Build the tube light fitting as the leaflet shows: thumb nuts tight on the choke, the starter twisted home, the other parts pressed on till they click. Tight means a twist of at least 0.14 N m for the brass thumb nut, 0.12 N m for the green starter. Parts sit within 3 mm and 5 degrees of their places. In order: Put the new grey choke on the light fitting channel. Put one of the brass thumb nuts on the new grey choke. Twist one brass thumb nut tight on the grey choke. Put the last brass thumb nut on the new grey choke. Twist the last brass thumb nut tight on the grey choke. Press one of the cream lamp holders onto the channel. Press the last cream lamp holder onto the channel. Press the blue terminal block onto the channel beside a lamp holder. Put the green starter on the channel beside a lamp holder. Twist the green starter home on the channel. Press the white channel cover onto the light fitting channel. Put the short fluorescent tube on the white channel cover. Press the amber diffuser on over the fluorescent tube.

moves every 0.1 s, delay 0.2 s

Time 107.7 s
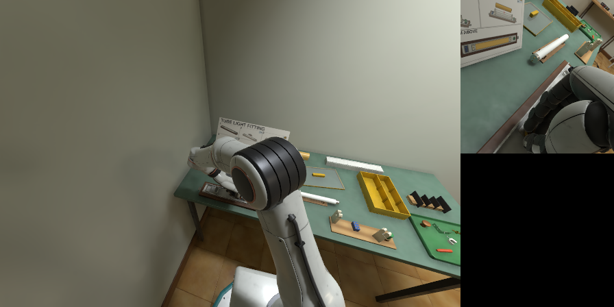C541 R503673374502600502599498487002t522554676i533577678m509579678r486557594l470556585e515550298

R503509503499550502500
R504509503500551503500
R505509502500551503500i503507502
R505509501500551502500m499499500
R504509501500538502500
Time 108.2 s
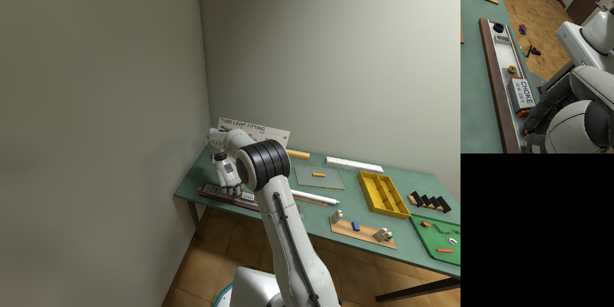C541 R505673376502600500544499410004t522554676i533578678m509580678r486557594l470556585e518564316

R502508501501516502500i502507502
R501508500
hold
Ri501507502m500499500
R501504500
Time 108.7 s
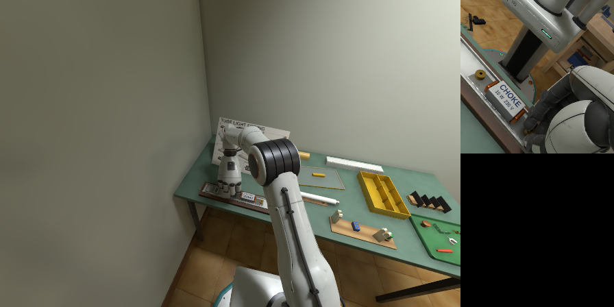C541 R506674376501600499502499400003t522554676i534578678m509579678r486557594l470556585e525566320

R501497499
R500494499501487501500i501506502
R498495498501466501500i499500500
R495497497500454500500i499495499
R495498496500450499500i499494498
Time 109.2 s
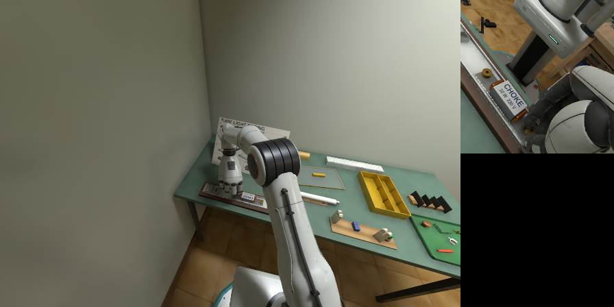C541 R506672376500600500518500402006t522554676i535585680m509579678r486557594l470556585e524565319

R496498496501450499500
R497498495501449499500
R498499494501450499500
R498498494501450499500
R499498494501449499500
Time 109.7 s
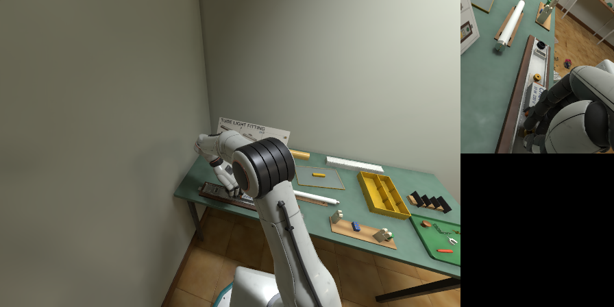C541 R504672375499600500591501458003t522554676i534579678m509579678r486557594l470556585e516557307

R501498494501450499500
R502498494501450499500
R502498494501450499500
R503498494501450500500
R504498495501451501500
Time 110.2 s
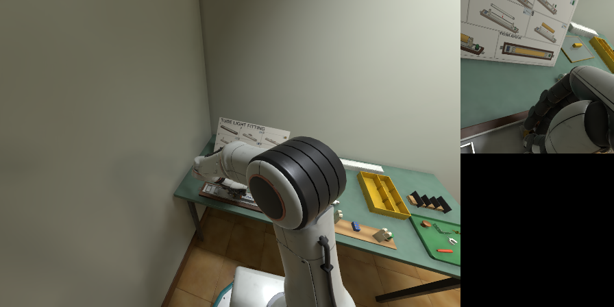C541 R504672372500600499585500552003t522554676i534579678m509579678r486557594l470556585e521542288

R505498496502453501500
R505498497502455501500
R505501498501461501500
R503507499501479501500
R501510500501499501500
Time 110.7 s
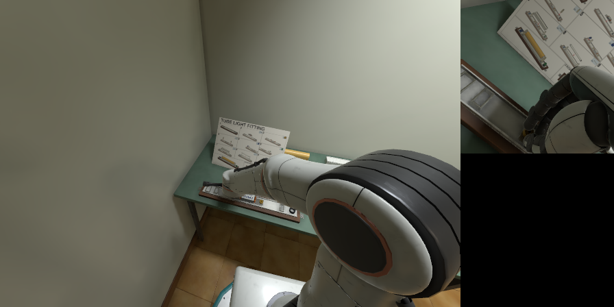C541 R505673371500600500512500599003t522554676i534579678m509579678r486557594l470556585e535535272

R499508499500523501500i500501501
R498507499499539500500m501502501
R497507499499546500500i501504502
R497507500499551500500i501505502
R496507501498551500500i501507502m500503501
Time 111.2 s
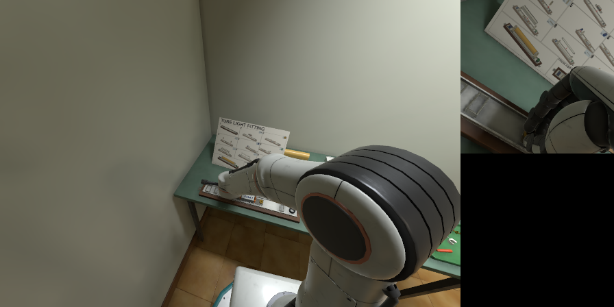C541 R505674372499600502540499592000t522554677i533575677m509577677r486557594l470556585e533535275

R496507502497551500500i502508503m500503502
R497507503497551500500i502508503
R498508504498552501500i502508503
R500508504499551501500
R501508505499551502500i502508502
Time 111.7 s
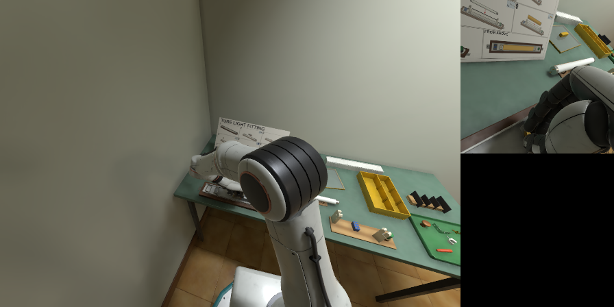C541 R503674373501600501598498519002t522554676i533576677m509579678r486557594l470556585e518545292

R502508505499551502500i503509502
R503508504499551502500
R504508504500551502500
R504508503500551502500m500500501
R504506502500551502500i499497499
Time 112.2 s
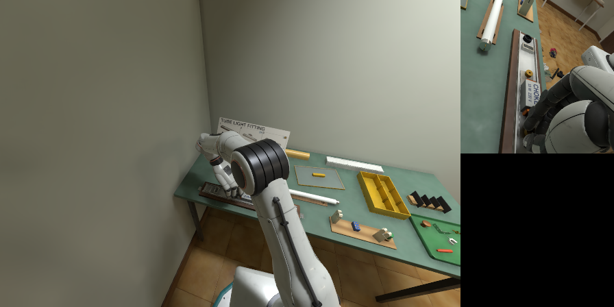C541 R504674375502600500571498429005t522554676i535582679m509579677r486557594l470556585e515561311

R504505502501549502500i498494499m500503504
R503499501501531502500
R501493500501510502500m500504504
R498493499500483502500
R496495498500461501500m500501500
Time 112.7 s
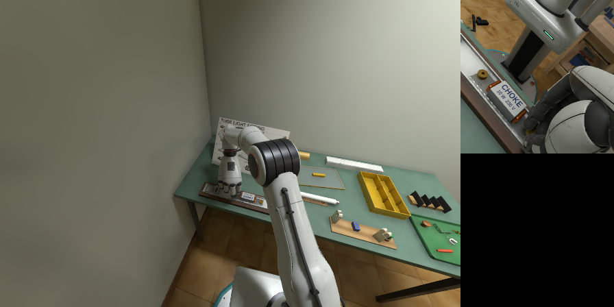C541 R506673376501600499502499400003t522554676i534579679m509578678r486557594l470556585e525566320

R495498497501451500500m500499498
R496499496501449499500m500498498
R497499495501449499500
R497498495500449499500
R498498495500450498500
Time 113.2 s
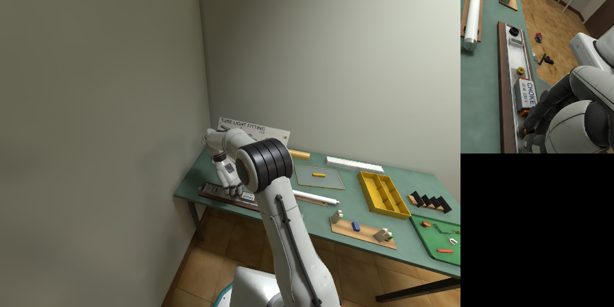C541 R504672375499600500572501431003t522554676i534579678m509579678r486557594l470556585e517561313

R499498494501450499500
R500498493501449499500
R501497494501449499500
R502498495501450500500
R503498494501449500500
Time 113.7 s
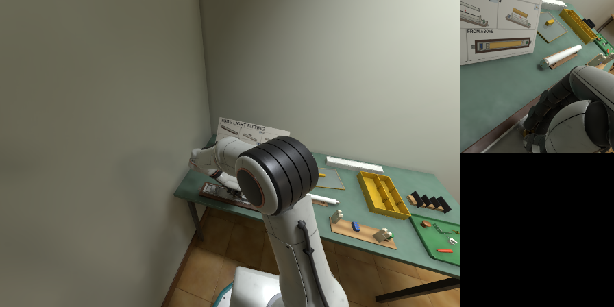C541 R504672373500600499598500521003t522554676i534579678m509579678r486557594l470556585e517547295

R504498495502450500500
R504498496502453501500
R504499496501455501500
R505499497501456501500
R505502498501466501500
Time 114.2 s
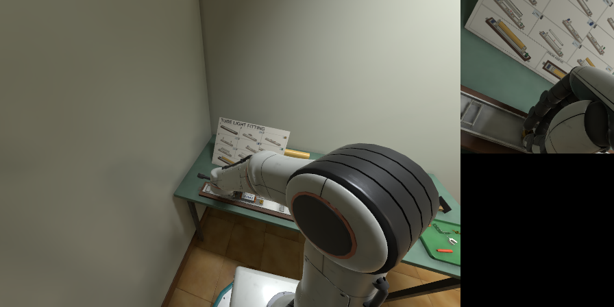C541 R505672371500600500539500592003t522554676i534579678m509579678r486557594l470556585e531536276

R503508498501485501500
R500510500501507501500
R499508499500529501500
R498508499499542500500
R497508500498548500500i501504501
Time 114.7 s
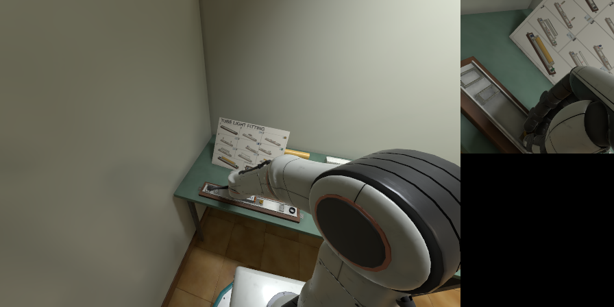C541 R505674372499600501512499599001t522554676i533575677m509578677r486557594l470556585e536535273

R496507500498551500500i501506502
R496507500498552500500m500501501
R497507502498552500500i502507502
R498508503497550501500i502507502m500501501
R498508504498552501500i502508502
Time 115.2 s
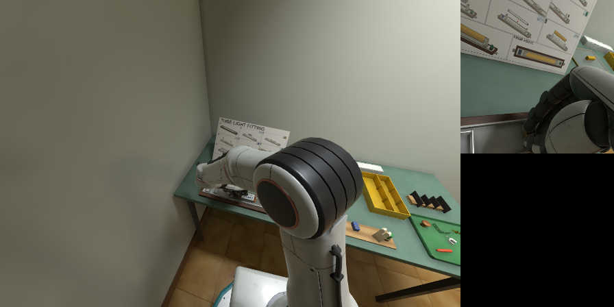C541 R504674373500600502587499550001t522554676i533576677m509579677r486557594l470556585e523541285

R499508504498552501500i502508503m500501502
R500508504499552502500i502508503
R502508504499551502500
R503508504499551502500i502507502m500499501
R504509504500551502500
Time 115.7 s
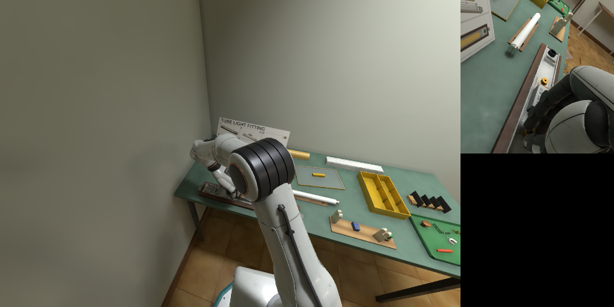C541 R504674375502600501590499456003t522554676i533578678m509580678r486557594l470556585e514555305

R505509503501551502500
R505509502501551502500m500499501
R505509502500545502500m500498501
R504509502500525502500
R502509501501508502500
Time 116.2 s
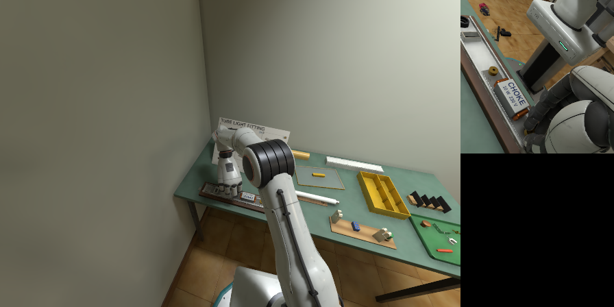C541 R505674376502600499509499400003t522554676i534579678m509579678r486557594l470556585e524566320

Ri500499500m500501501
Ri499495498
Ri499495498m500503503
Ri499497499m500504504
hold
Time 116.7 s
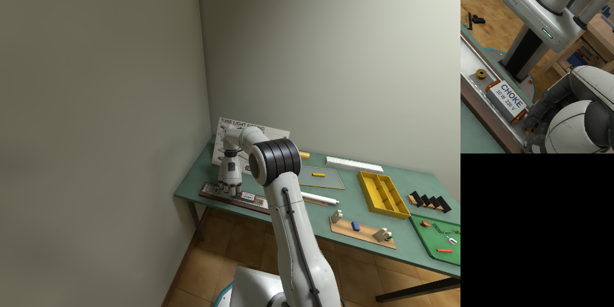C541 R506674376500600499502499400002t522554676i534580678m509576676r486557594l470556585e525566320

R500504501m500505504
R500497501
R499492500501492500500m501505504
R497493498501473500500m501504503
R495496497500456500500m500500499
R495499496500450499500m499498498
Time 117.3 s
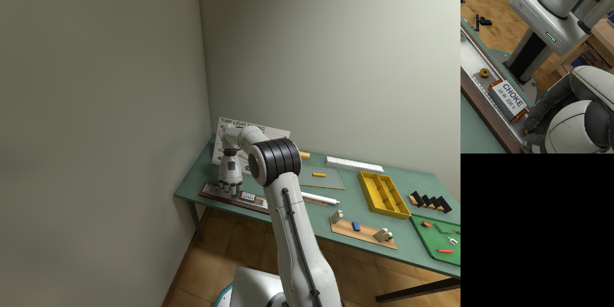C541 R505672376500600500521500402004t522554676i534579678m510581681r486557594l470556585e523564318

R496499496501449499500m499498498
R497498495501449499500
R498498494501449498500m500499499
R499498494501450498500
R499498494501449499500
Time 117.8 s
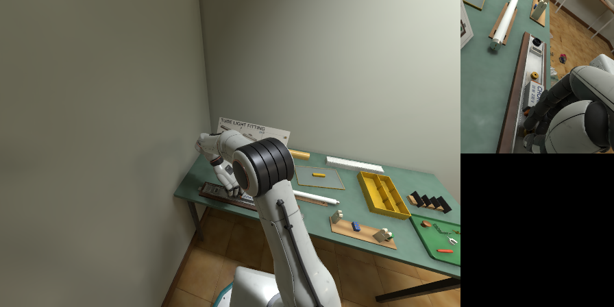C541 R504672374499600500592501461003t522554676i534579678m509579678r486557594l470556585e515555305

R500498494501450499500
R501498494501449499500
R502498494501449499500
R504498495501450500500
R505498496501452501500
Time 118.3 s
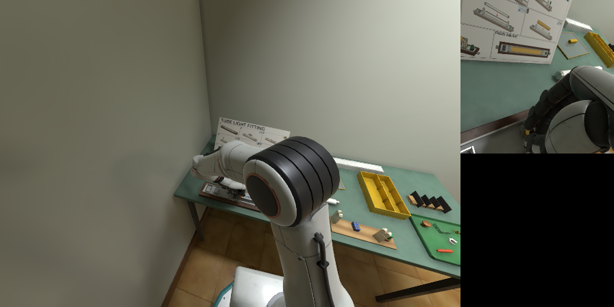C541 R504672372500600500588500547003t522554676i534579678m509579678r486557594l470556585e520543289

R505499496501452501500
R505499496501454500500
R504499497501459501500
R503504498501473501500
R503511499501493501500
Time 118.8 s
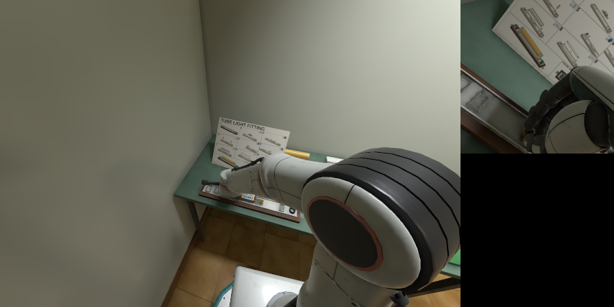C541 R505673371501600499516501599003t522554676i534579678m509579678r486557594l470556585e534535273

R500510500501516501500
R499510499500535501500
R497510499499546500500i501504502
R497511499498550500500i501506503m501502502
R497511500498552500500i502507503m501503502
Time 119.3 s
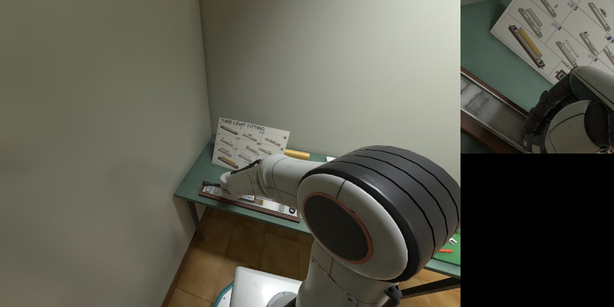C541 R505674372499600502534498594000t522554676i533574676m508577676r486557594l470556585e533535275

R496513500497551500500i502509503
R496513501497546500500i502510503m500503502
R497514501497536501500i502511504m500503503
R498514501498530502500
R499515501498528502500i503511504
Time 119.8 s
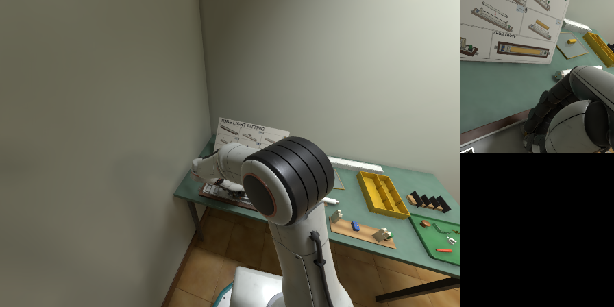C541 R504674373501600502595498531001t522554676i533575677m509579677r486557594l470556585e519544290

R499515502498528502500i503511503
R500516502498528502500i503512503
R500516502499529502500i503512503m500500502
R500516502500529502500i504513503
R500516502500529502500i504513504m500499503
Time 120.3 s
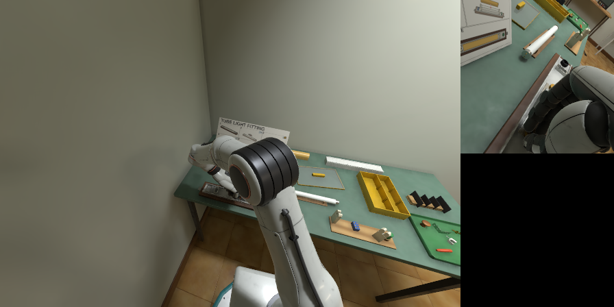C541 R503674375502600501598498478002t522554676i533576677m509580677r486557594l470556585e514553302

R501516502500528503500i503513504
R501516503500529503500i501505502m500498503
R499516503501529502500i498494498
R499516503501528502500i498494498m500498503
R499516504501528502500i498494498
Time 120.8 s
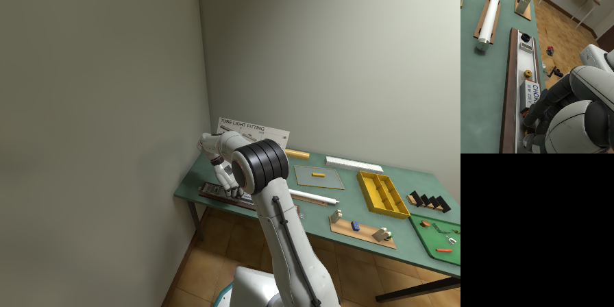C541 R504674375502600499572498430007t522554676i536585680m509580677r486557594l470556585e515562313

R499516504502529501500
R500516504502529501500m500497504
R500517504502529501500
R500517505502528501500
R500517505502521501500
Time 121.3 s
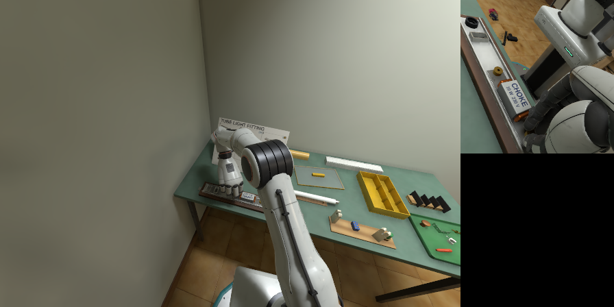C541 R505674376501600498526498403004t522554677i533579678m510580678r486557594l470556585e520566320

R499517505502509501500m499496503
R499518505503503500500
Rm498495502
hold
hold
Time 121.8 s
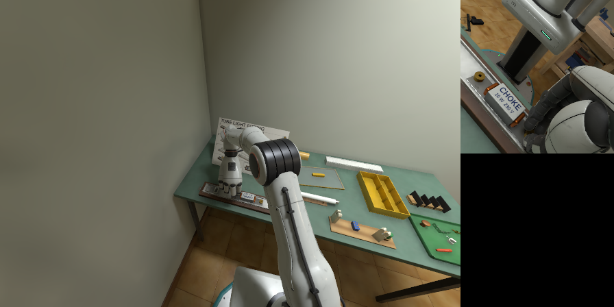C541 R506674376500600498502498400004t522554677i533579678m510580679r486557594l470556585e525566321

R498506505t500497500i500503500m499497502
R500493505503500499500t500492500i500508500m499504502
R509478501505497499500t500489500i500511500m499511501
R522464495507494499500t500491500m500511498
R537466490509489499500m501506498
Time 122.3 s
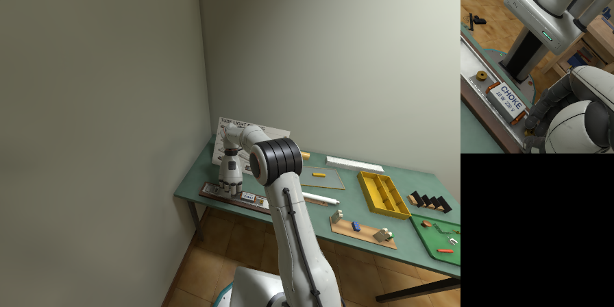C541 R507671376500600499503499400013t522549676i533584678m508582680r486557594l470556585e526565319

R547478488510486498500m501502498
R550486486509485496500
R552488485508484495500
R553490485506484495500
R553492485504484494500
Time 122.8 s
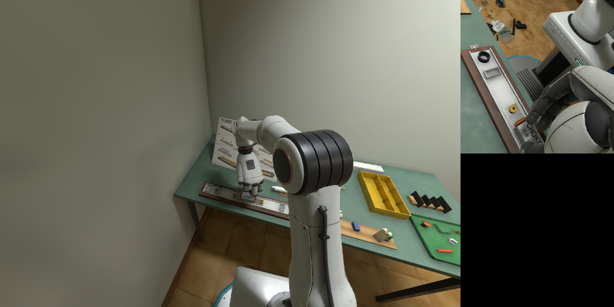C541 R532658371501598519531518407027t522542676i533590678m509591678r486557594l470556585e535544297

R553493484503484493500
R553493483502484493500
R553494482501484493500
R552495483500485492500
R552495483499485492500
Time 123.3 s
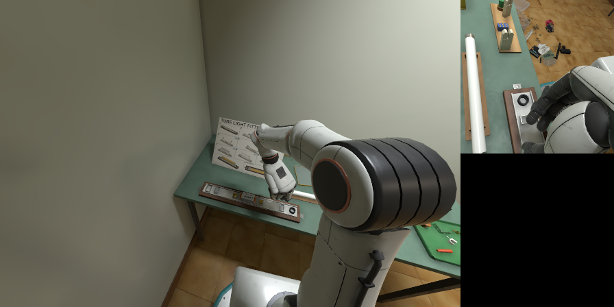C541 R558655364502597526558520421027t522542676i533590678m509591678r486557594l470556585e541537283

R553495482498484492500
R553495482498484493500
R554495481497484493500
R553495481497484493500
R552496481497483494500
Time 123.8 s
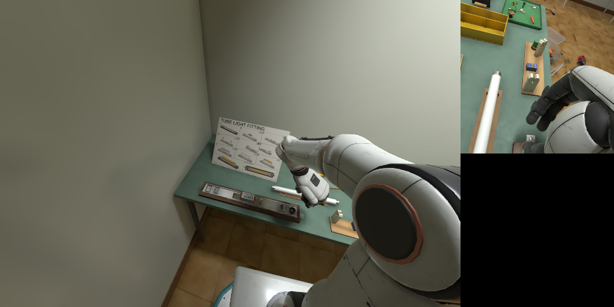C541 R586653356504597526581512443027t522542676i533590678m509591678r486557594l470556585e545533268

R552497480496483495500
R551500479495483495500
R544508481495485495500
R534515485496489497500
R520516491498494498500
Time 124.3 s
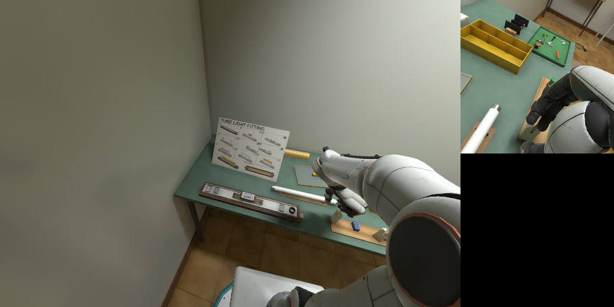C541 R614652345503598520596503473027t522542676i533590678m509591678r486557594l470556585e545532258

R507513495
R501507498
R500502500
hold
hold
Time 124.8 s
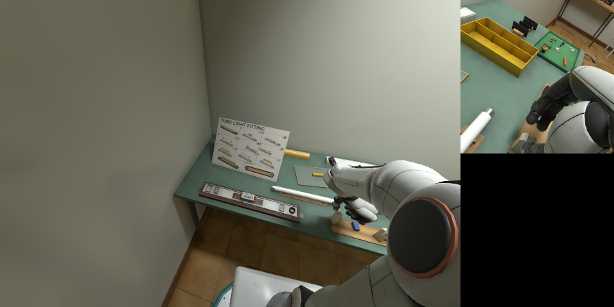C541 R621659342503598518598501481027t522542676i533590678m509591678r486557594l470556585e547533260

R500509498499501499500
R500517497499502499500
R501522497500503500500
R501520498500502500500
R500517498
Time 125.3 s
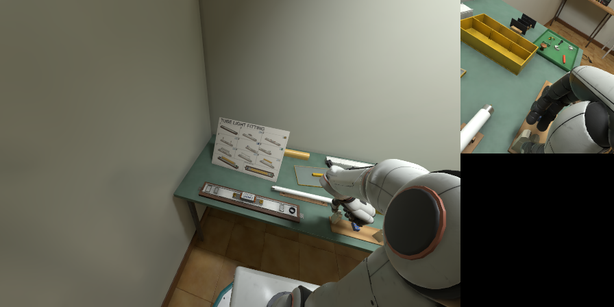C541 R621664342504599517598499479027t522542676i533590678m509591678r486557594l470556585e549533263

R499513499
R499507499
R500502500
hold
hold
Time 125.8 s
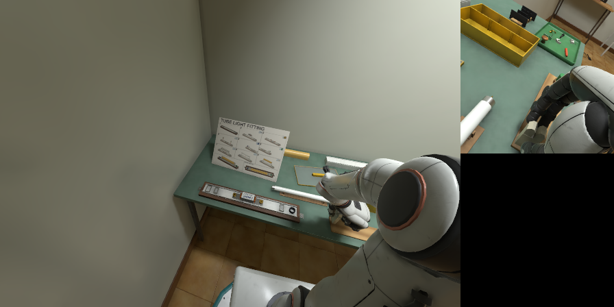C541 R621671341504599516598499478027t522542676i533590678m509591678r486557594l470556585e552534269

Rt500503500i500498500m500497500
Rt500505500i500496500m500495500
Ri500496500m500495500
Rt500504500i500495500m500494500
Rt500504500i500495500m500495500
Rt500504500i500495500m500494500
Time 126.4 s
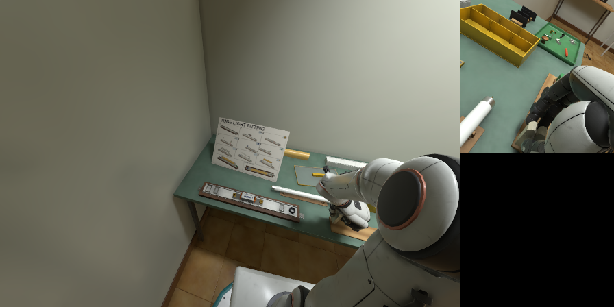C541 R621671341504599516598499478018t522547676i533586678m509586678r486557594l470556585e552534270

Rt500504500i500495500m500494500
Rt500507498i500497499m500496498l500500499
Rt502524491i498490496m499490494r500500497l500500497
Rt504539482i496483492m499483490r500500496l501500496
R500499499t505542480i496479491m498480489r500500496l501501496
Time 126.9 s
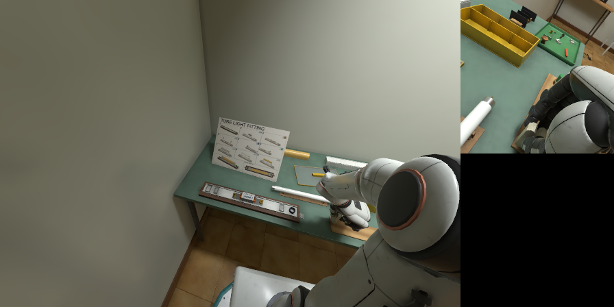C541 R621671341504599516598499478010t522550677i534581678m509580678r486557594l470556584e552534269

R500493499t505541481i496478491m498479489r500500496l501501496
R498486500r500500496l501501496
R486478506502501499500r500501496l501501497
R473473512503501498500r500501496l500501497
R461477516502501499500
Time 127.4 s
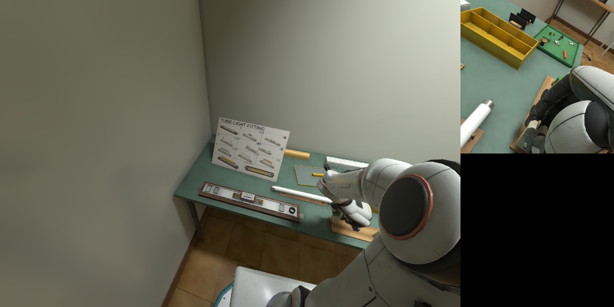C541 R620667341505598517597499478007t522553676i533582678m507580678r486557587l470557578e551534267

R453484519502502500500i497477490r499501496l500501497
R449490520503502501500
R447493519503501501500
R447494518502501502500t504541481r500502498l500501498
R448495518502501503500
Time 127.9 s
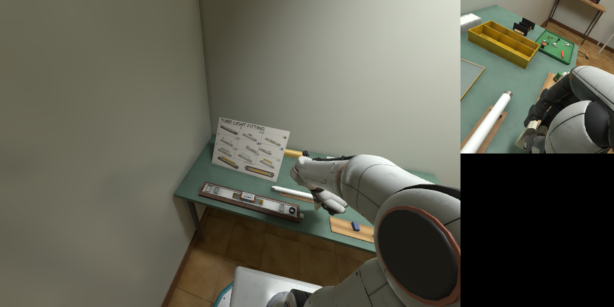C541 R597657351509597522596497474007t522552676i534581678m507580678r486558581l469559574e545533261

R448495518502500504500
R448495517501500504500
R448496516501500504500
R448496515501500504500
R448495515500500504500
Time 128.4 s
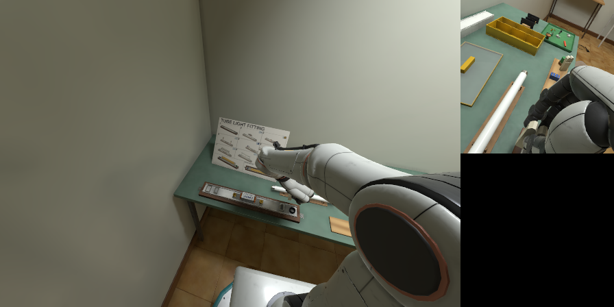C541 R566653362507596526596501471007t521552676i534581678m507580678r486560580l469560572e542533267

R448496514500500505500
R448497514
R448496513500499503500
R447496514499499503500
R447497513498500503500
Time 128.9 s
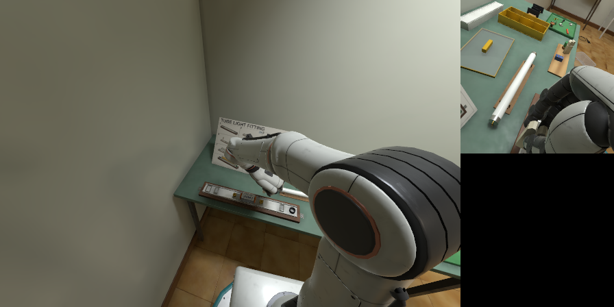C541 R540651369504596526595504471007t521552676i534581678m507580678r486560580l469560572e537535274

R447499512
R446499512498499502500
R446500511497499501500
R446502510497500500500
R446506509497500499500
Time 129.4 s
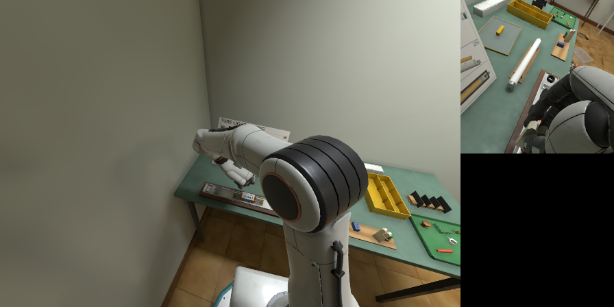C541 R510650376502597522595505470007t521552676i534581678m507580678r486560580l469560572e525541286

R448511508497499499500
R458520506498499499500
R470526504498499500500
R484523502
R496515500
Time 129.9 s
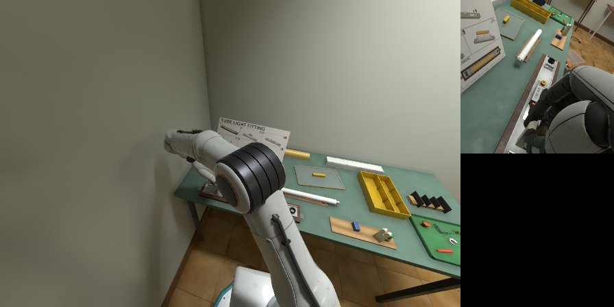C541 R484656380506598516595499470007t521552676i534581678m507580678r486560580l469560572e508554299

R501508499501500501500
hold
R500499499
hold
Ri495477490r499501499
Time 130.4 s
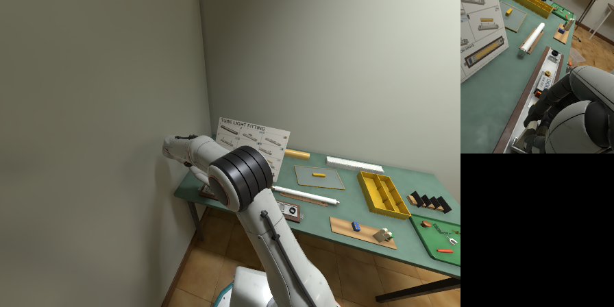C541 R481663381506599516595499470007t521552676i534581678m507580678r486560580l469560572e504559302

hold
R501501499500499499500
R500504499501497496500
R499505499501497496500
R500504499
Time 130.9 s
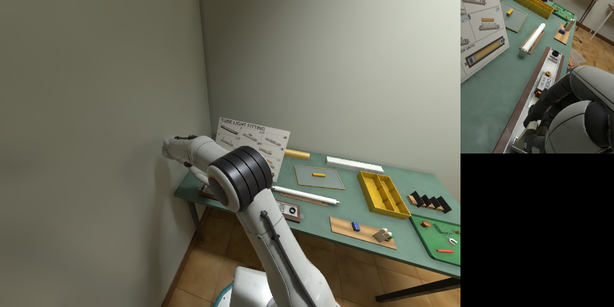C541 R481664381508598517596497472007t521552676i535580678m507580678r485561579l469560572e503559302

R501504500
R501505499
R500503499
R500501499500500500500
hold
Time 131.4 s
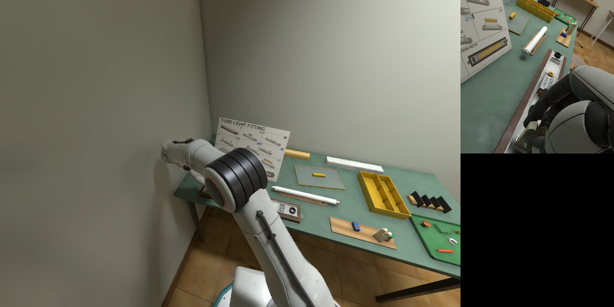C541 R481666381509598517596496473007t521552676i535580677m507580678r485561579l469560572e502560303

hold
R501504499
R501508499
R501510499i494477490r500501500
R501512499
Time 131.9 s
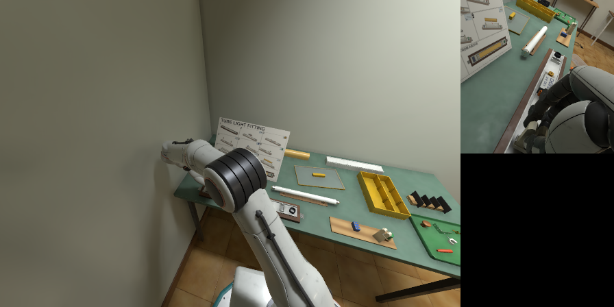C541 R481667381510598517596495473007t521552676i535580677m507580678r485561579l469560572e502561303

R501514499
R501514499t506542480i496479491
R501514499
hold
hold
